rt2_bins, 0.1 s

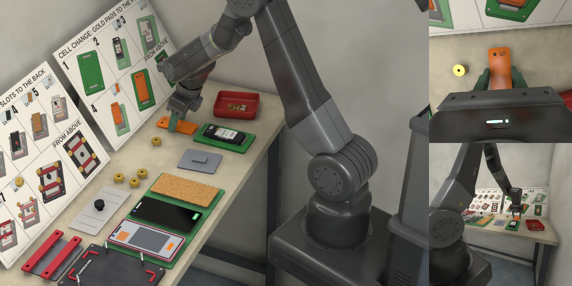R 603 -22 15, 32 9 -94, 28 -96 0, 47. Camera -565 1075 1144, 55 -58 -60, -74 -67 -3

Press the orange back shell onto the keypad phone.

0 128 128 128 128 128 128 170
